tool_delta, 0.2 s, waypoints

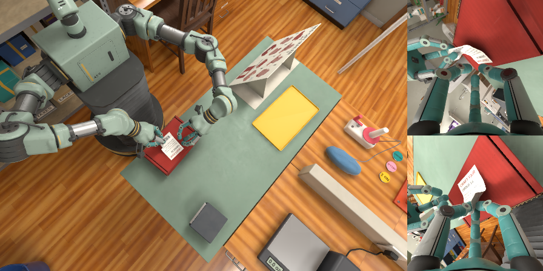R -87 937 260, 57 82 -4, -73 53 44, 0, tips 0 -8 146, 8 5 145, -6 4 144. L 6 923 265, -63 67 -40, 56 75 36, 15, tips 0 16 146, 13 -8 146, -13 -8 147. Base. Camera 1919, 9 95 29, 100 -10 0

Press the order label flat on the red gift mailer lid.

R500501501500500500500t500504498i497498498m503497498 L500501500500500500501t500500500i500500500m500500500 B500500500
